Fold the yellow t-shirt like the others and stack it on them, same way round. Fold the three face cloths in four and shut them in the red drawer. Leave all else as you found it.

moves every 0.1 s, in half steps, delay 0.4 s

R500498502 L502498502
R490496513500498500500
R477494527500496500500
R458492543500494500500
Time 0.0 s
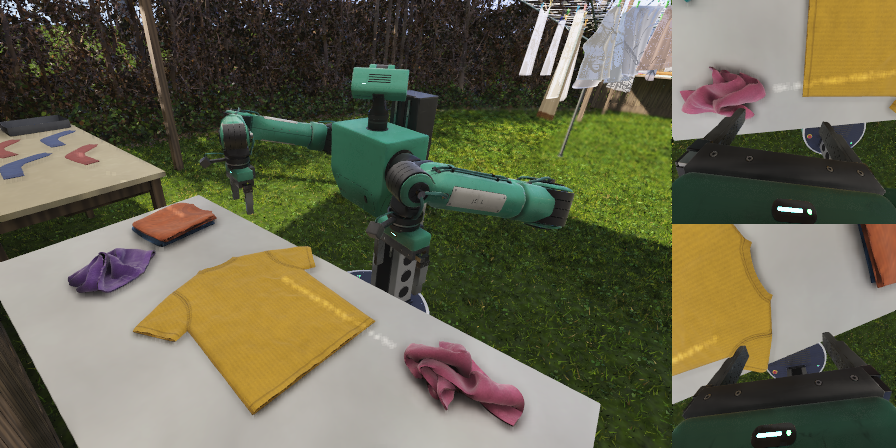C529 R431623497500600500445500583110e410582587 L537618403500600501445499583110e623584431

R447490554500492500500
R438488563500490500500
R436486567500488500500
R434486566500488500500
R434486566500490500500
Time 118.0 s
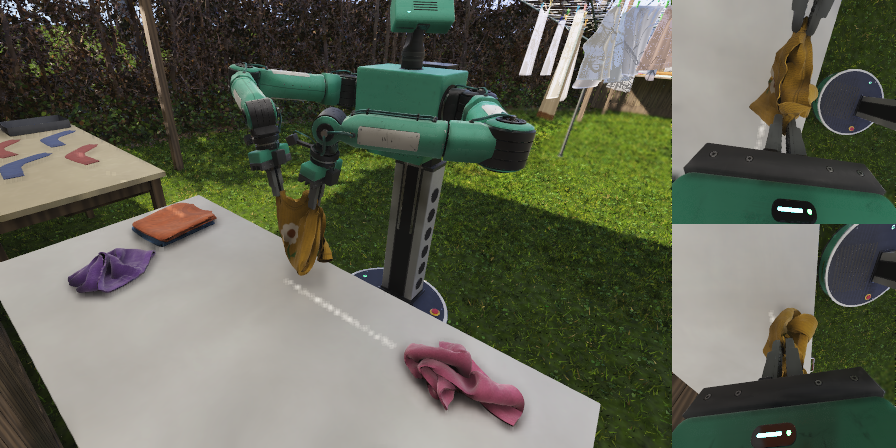C529 R464602474518597487559500581007e425541570 L489602456482598513558500581007e591550431

hold
hold
hold
hold
hold
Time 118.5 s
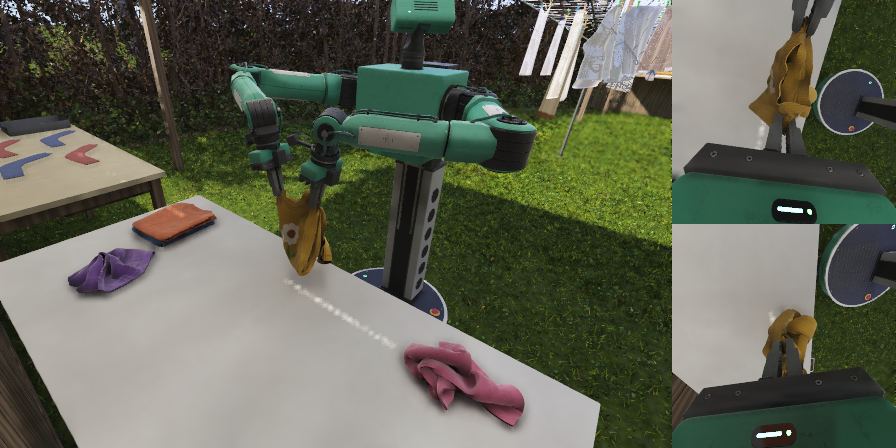C529 R464602473518597487559500581007e425541570 L489602455482598513558500581007e591550430

hold
hold
hold
hold
hold
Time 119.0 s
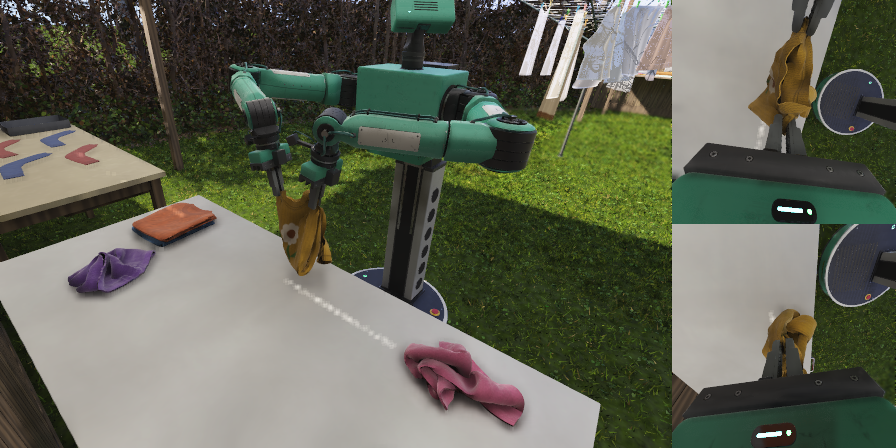C529 R464602473518597487559500581007e425541570 L489602455482598513558500581007e591550430

hold
hold
hold
hold
hold
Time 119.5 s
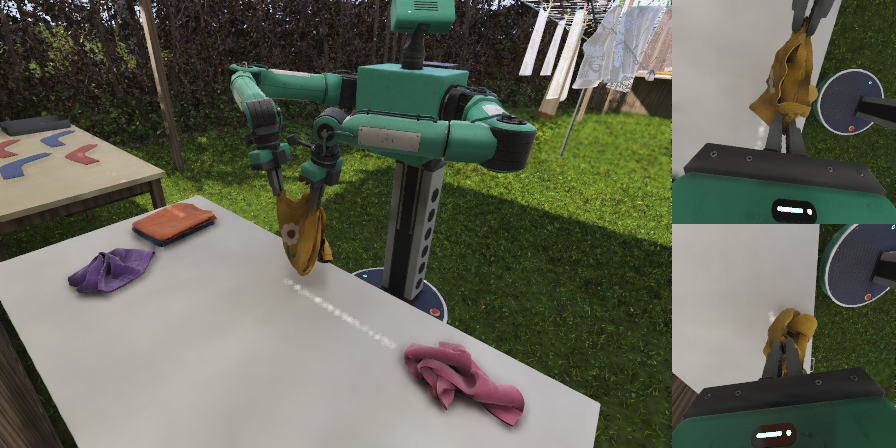C529 R464602473518597487559500581007e425541570 L489602455482598513558500581007e591550431

hold
hold
hold
hold
hold
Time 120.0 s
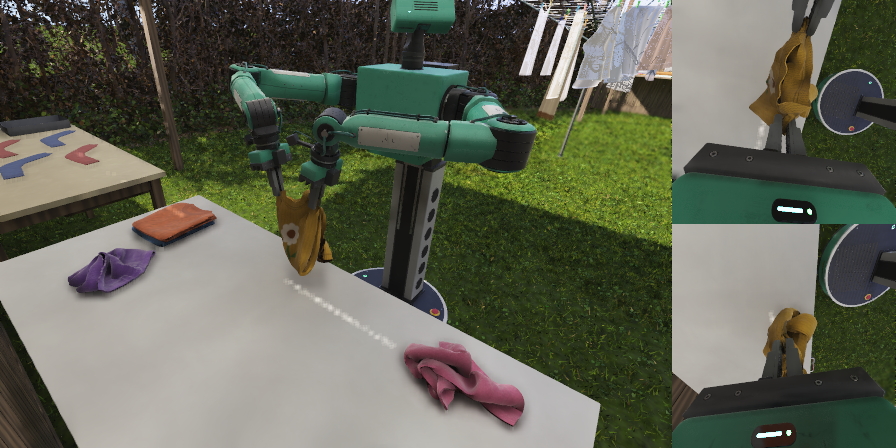C529 R464602473518597487559500581007e425541570 L489602455482598513558500581007e591550431

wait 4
R512500516 L512500516
R524504531500502500500 L524504531500502500500
R535506543 L533506542
R540506551500502500500 L540506551500502500500
R544508556500502500500 L544508554500502500500
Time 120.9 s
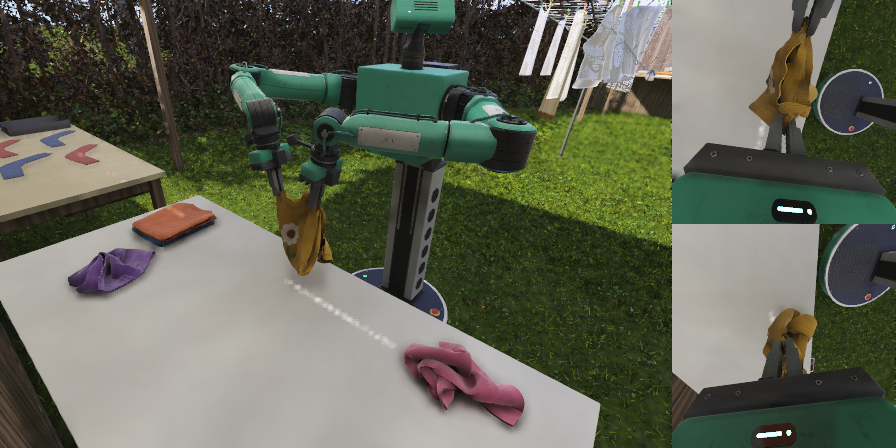C529 R464602473518597487559500581007e425541570 L489602455482598513558500581007e591550431

R547508558500504500500 L546508556500504500500e518498498
R547510558e493494521 L545510558
R547510558502502500500 L545508558500502498500
R547508558502502500500 L545508558500504498500
R547510560502502500500 L547512558500504500500
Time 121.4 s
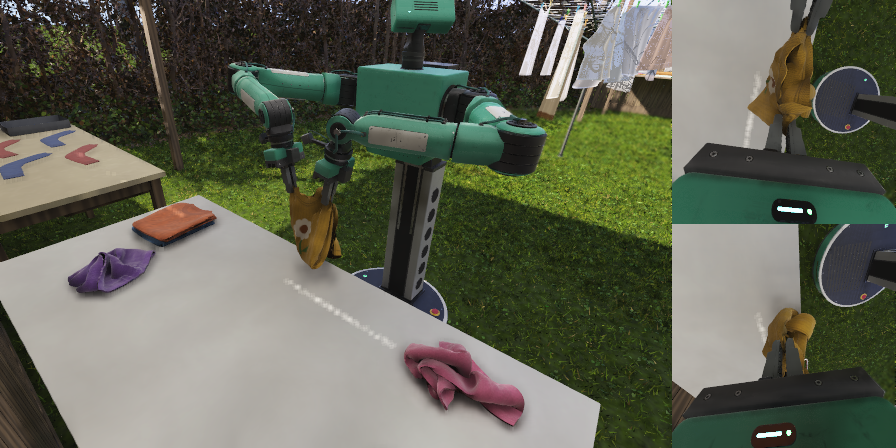C529 R473604485518597486560501580007e423541576 L498604467482598513560500580007e597552429

R545510558500504500500 L545514558500504500500
R548514556 L544518556
R544526552500502500500 L538532549502502500500
R537540545e498516498 L531548540502502500500
R524556531e499526494 L521560527
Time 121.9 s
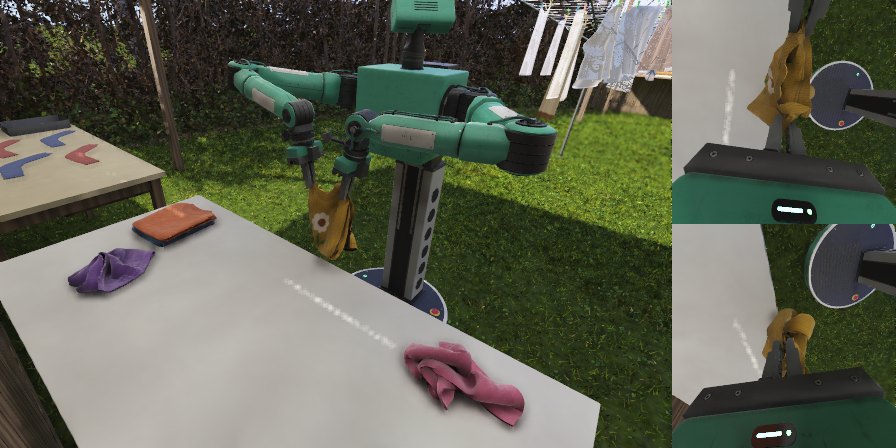C529 R486607500517598486562500578007e421540581 L511607482483598513562500578007e601551429

R516566520e499536490 L512566516
R509572511e499542490 L505570507
R503572504502500500500e502544486 L502570500
R495566493504502497500e501542488 L491564489502500496500
R484560482507500495500e503538490 L481556476507500493500
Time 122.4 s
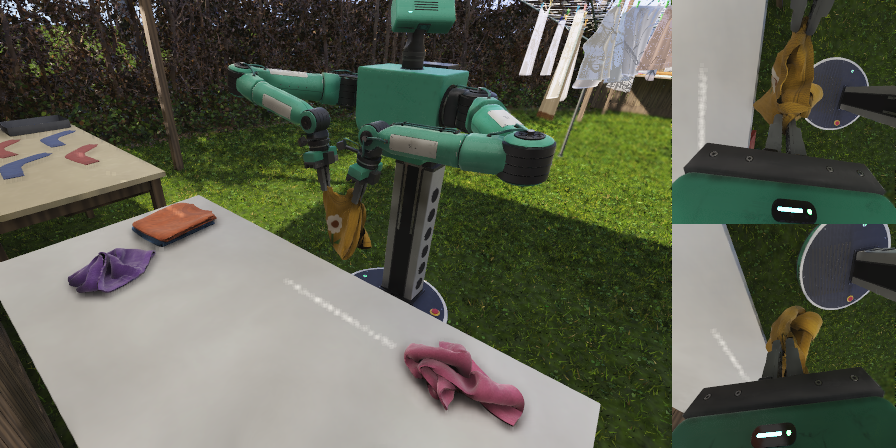C529 R497619513516598486564501577007e420546582 L520620494483597514564500577007e602560429

R472550468509500493500e503528488 L470544464511500491500
R465538457511500491500 L465534457511500491500
R462528451511500489500 L463526455511500491500
R460526451511500489500 L461524453511500491500
R459524453511500489500 L459524453513500490500
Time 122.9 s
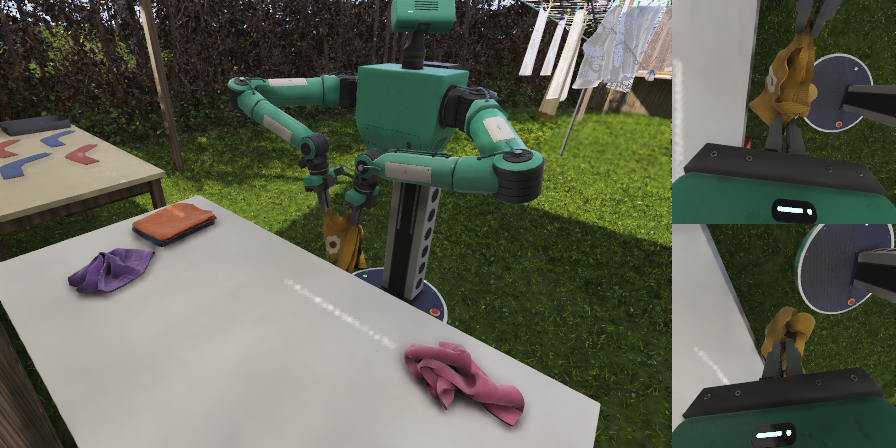C529 R496636512519598489564497577007e421555579 L518637492486598517564496577007e601568430

R459522453513500490500 L459522453514500488500
R459522453516500488500 L461520453516500488500
R461520453516500486500 L461518453516500488500e450514514
R460518451516500486500 L462516451516500486500
R458518451518500486500 L462516451516500486500
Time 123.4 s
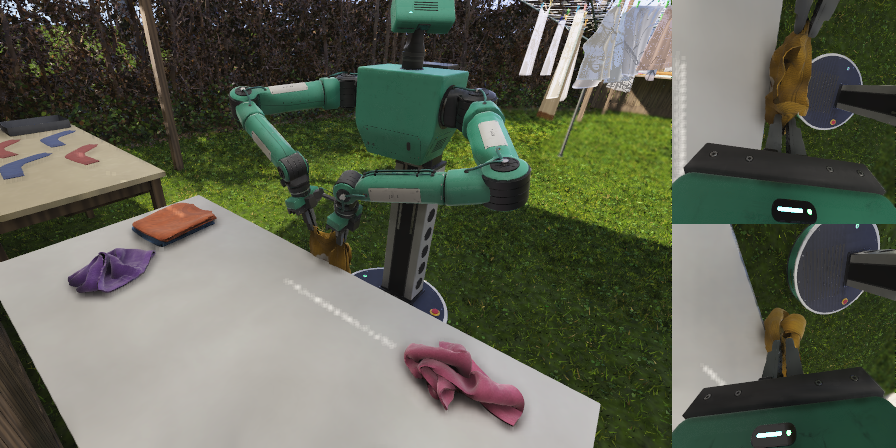C529 R483646497529596501563480575007e424563572 L506646478497595530563479575007e593574432

R460516451518500486500 L460518451516498486500
R460514451516500488500 L460514451516498486500
R463512453513502490500 L463512455516500488500
R467510460513502490500 L468510462511500489500
R472508468511500493500 L476508469507500493500
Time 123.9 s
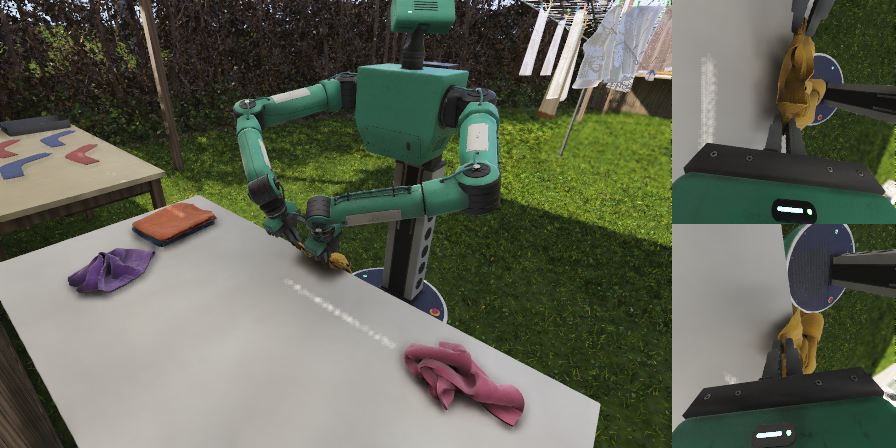C529 R473651485541590516559461571006e430570562 L496651465508590543559461570007e582578436

R481506478507500495500 L483504478507500495500
R491502489 L491502489
hold
hold
hold
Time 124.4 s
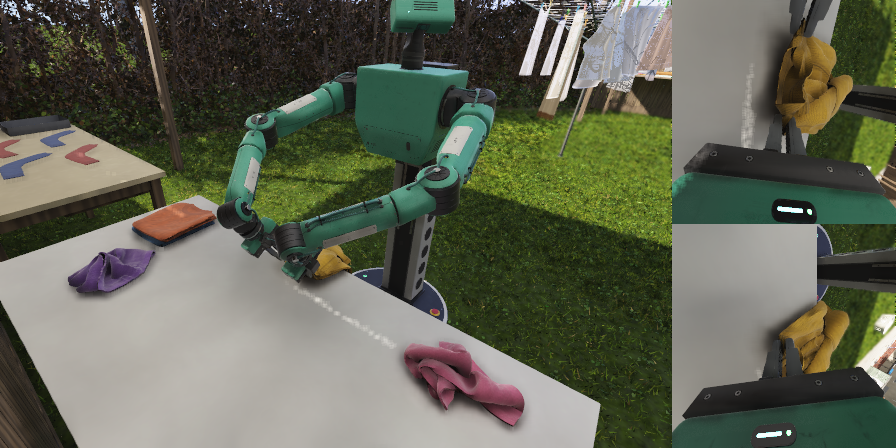C529 R463655473551581527554445564006e443578546 L486655453518582555554445564007e564583445

hold
hold
hold
L502496502
hold
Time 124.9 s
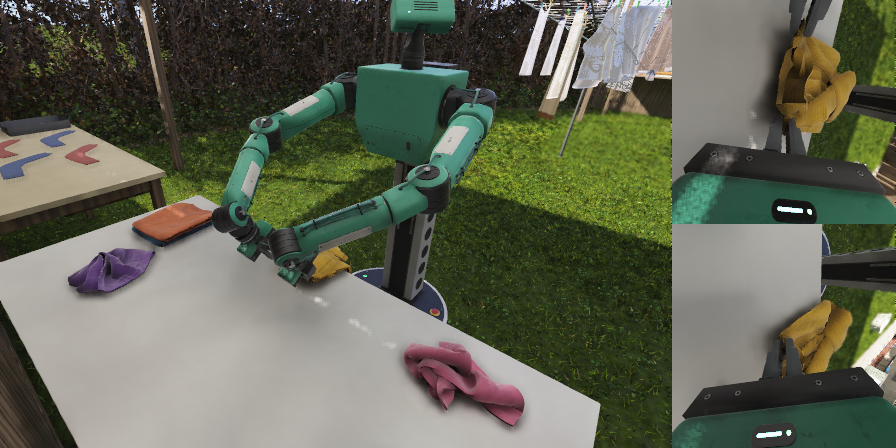C529 R462656471552581528553444563006e446579543 L485656452519580556553443563007e560583448

B505500500
B516500500
B527500500
B535500500
B540500500
B541500500
B538500500
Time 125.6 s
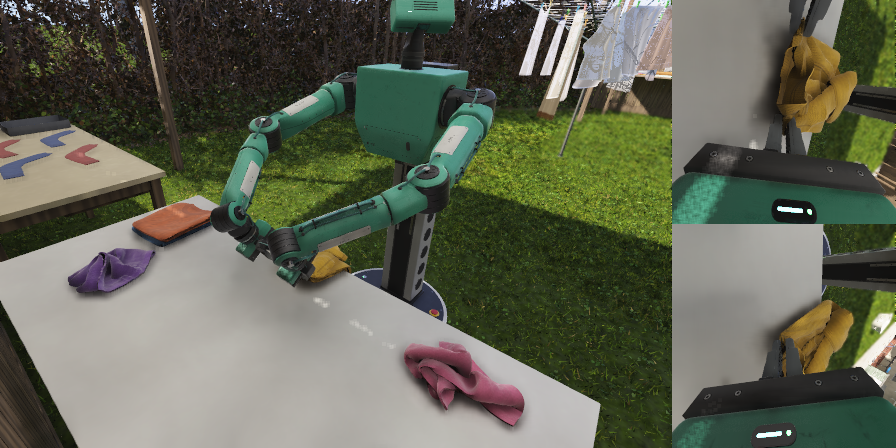C529 R460655469552581528553444564006e444579541 L483655450518581556553444563007e558583446

R503494506 B531500500
B522500500
B511500500
hold
hold
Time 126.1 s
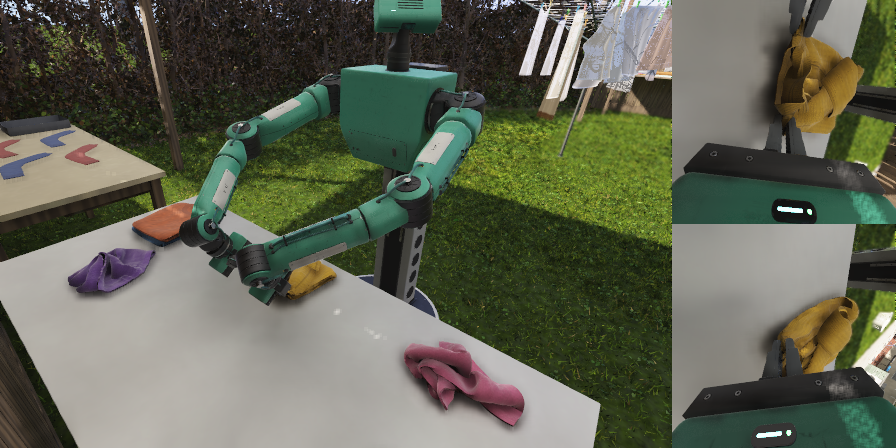C529 R446656453552581528553443563006e430579525 L469656433519580557553443563007e545583430

hold
hold
hold
hold
hold
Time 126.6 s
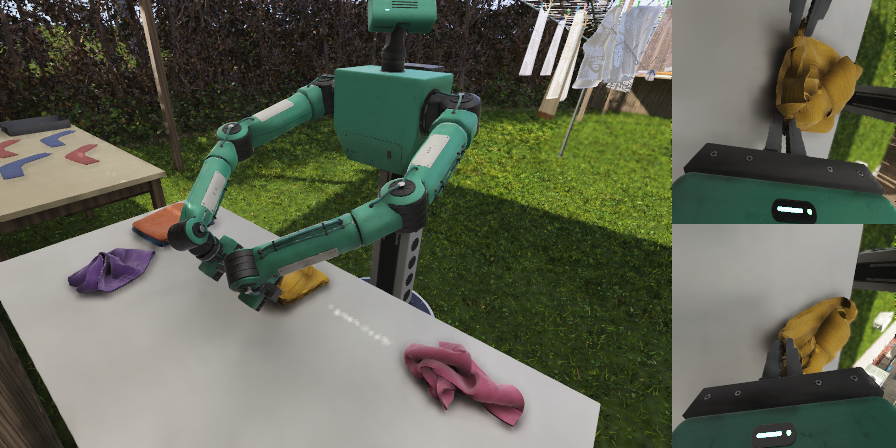C529 R442655449552581528553444563006e426579521 L466655429519581556553444563007e541583425

R503496504500500500513
hold
hold
hold
hold
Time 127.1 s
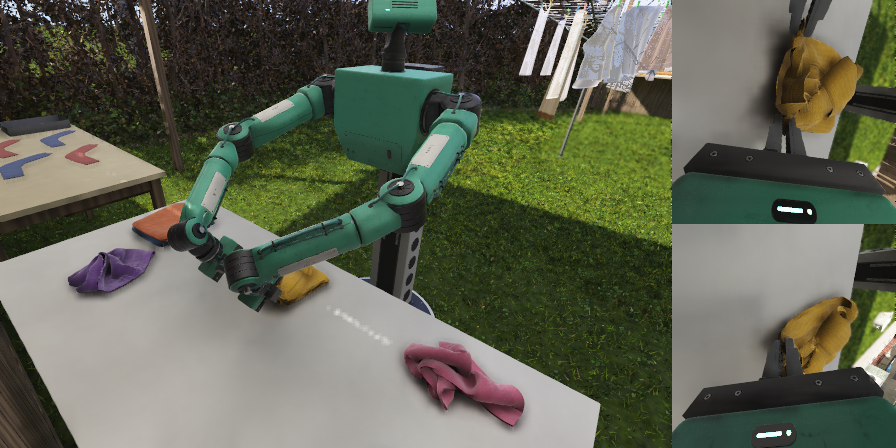C529 R442656448552581528553444563006e426579521 L465656429519580556553443563007e541583425

R502498502
hold
R493490495
R484478486
R484466486497500508500
R489462493494500519500
R496458500489502527500
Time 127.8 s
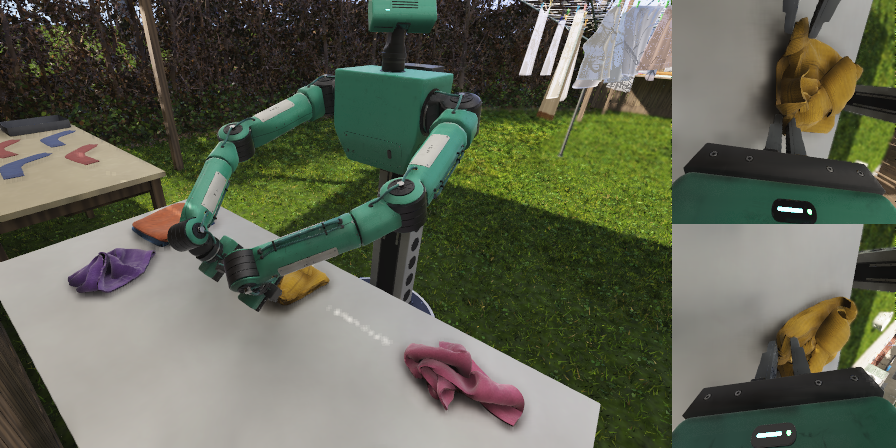C529 R442656448552580528553443563019e427579520 L465656429519580556553443563007e541583425

R503454506488502529500
R516460514490506529500
R532468518491510525520
R547480524493516521500
R561488530494522519500
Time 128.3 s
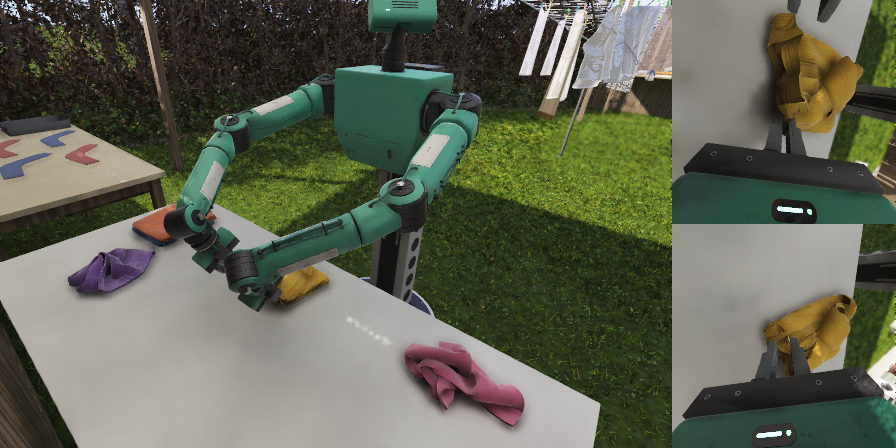C529 R439646445540589523561456566019e421568524 L465656429519580556553443563007e541583425

R568494534494524519500
R570494537496524518500
R572496535496524518500e503468492
R570496535496526520500e510464487
R570502535496524518500e517474478
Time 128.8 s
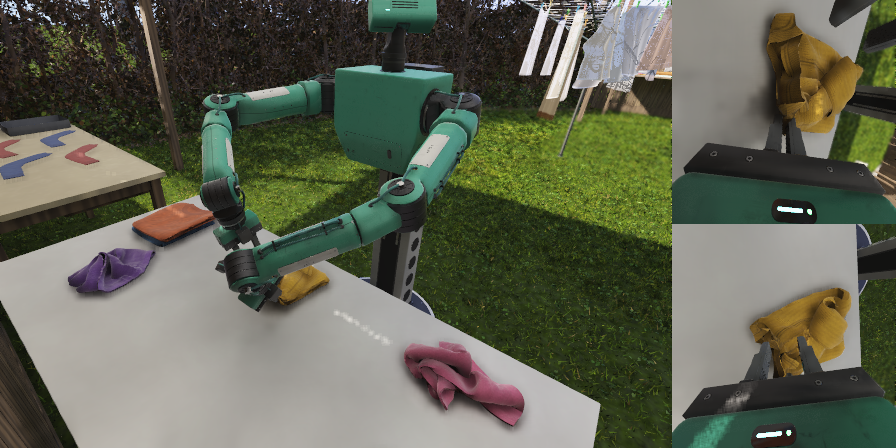C529 R449640450522597513576474560039e415559530 L465656429519580556553443563007e541583425

R571508533494522513500
R565516530495520511500
R555526529495516507500
R546528522496512503500
R534522516498510502500
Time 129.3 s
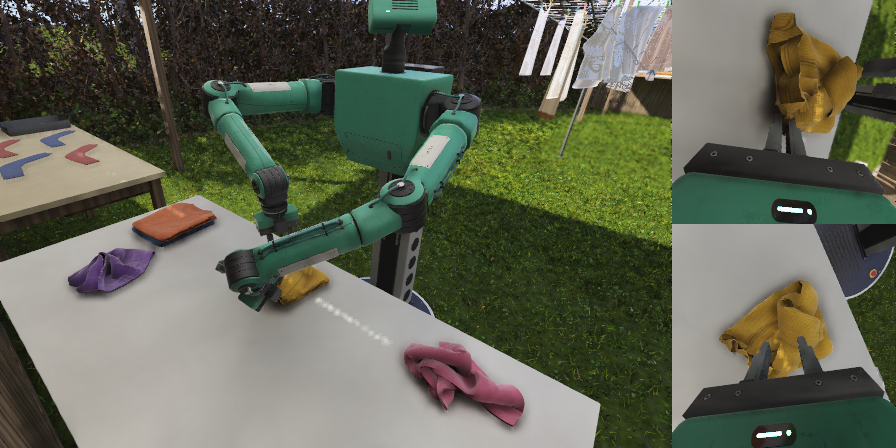C529 R468640460506600505591492541039e416550528 L465656429519580556553443563007e541584425

R521512511
R509504505
hold
hold
hold
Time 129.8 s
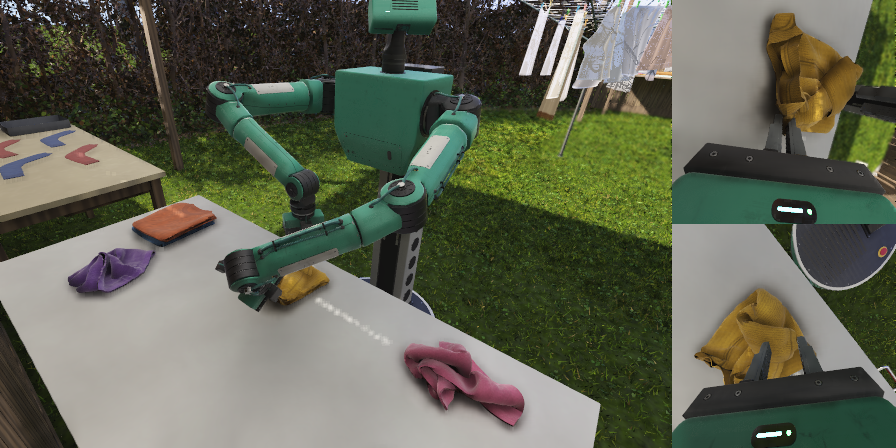C529 R482647466500600500596500528039e420550522 L465656429519580556553443563007e541584425

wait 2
R500508502
R500518502
R500528502
R498534500
R498536500500500502500
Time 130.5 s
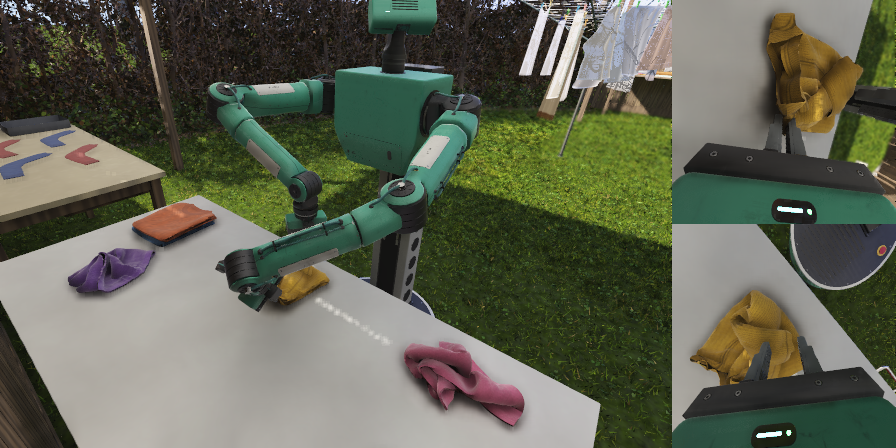C529 R483647466500600500596500527039e421551522 L465656429519580556553443563007e541584425

R500534502
R502528502
R500518502
R500508502
R500502502498502500493
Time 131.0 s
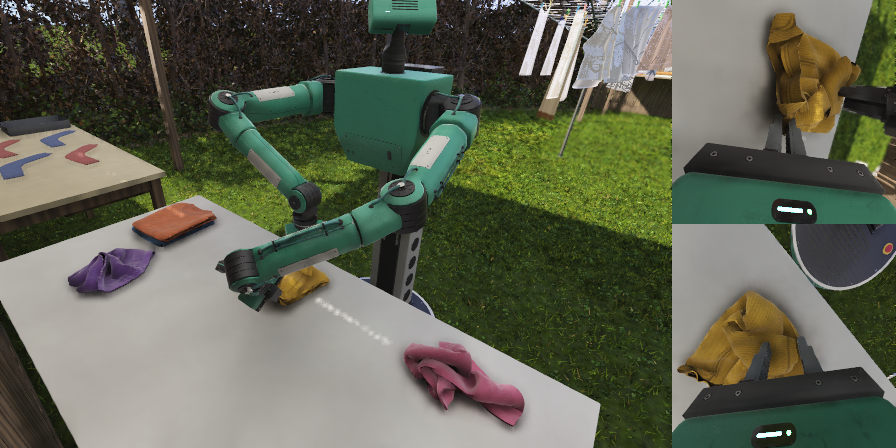C529 R482656466500600500596500527039e422556521 L465656429519580556553443563007e541584425

R498500500
R496500500500500500494
R496498502
R494498501500500500494
R494500499
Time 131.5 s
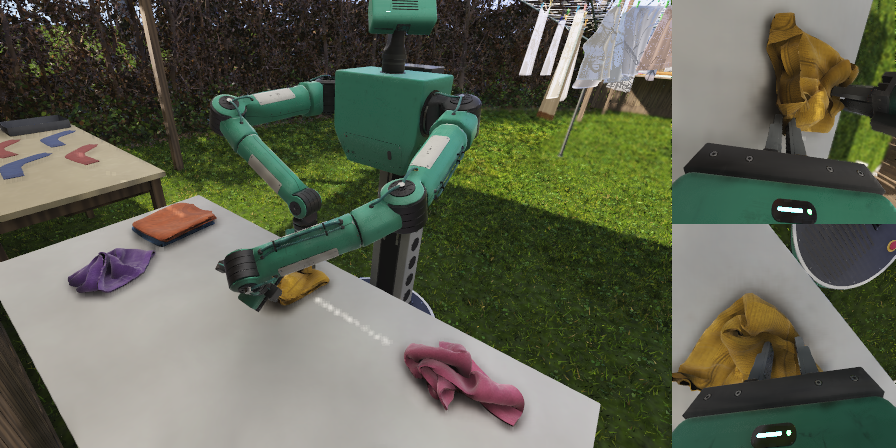C529 R482660466500600500596500527032e422559520 L465656429519580556553443563007e541584425

R494500499500500500494
R494498499
R494498499500500500492
R492500499500500500492
R492500499
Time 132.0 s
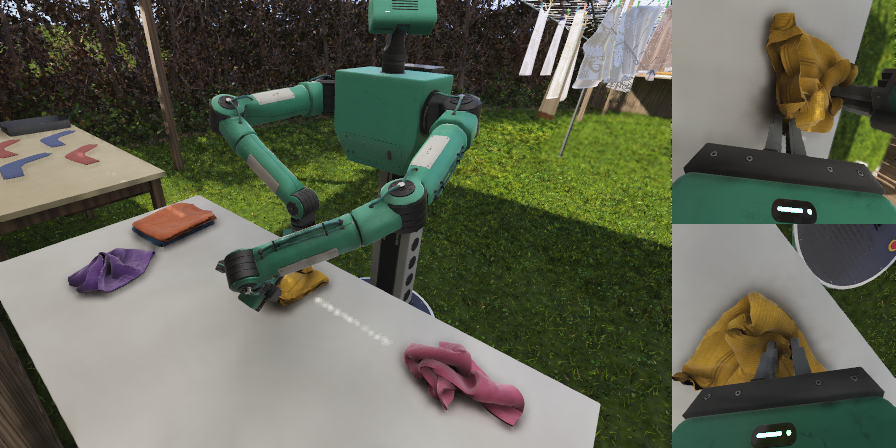C529 R480660466500600500596500527015e421559521 L465656429519580556553443563007e541584425

hold
R498498502
hold
hold
hold
